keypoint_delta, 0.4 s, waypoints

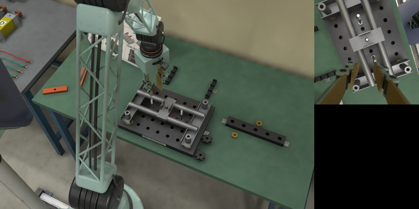R -60 1195 932, 0 100 0, -81 0 -58, 41. Base. Camera 1368, -3 82 57, 100 4 0

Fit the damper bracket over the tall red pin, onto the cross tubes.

R477527524477499521521499483 B500500500
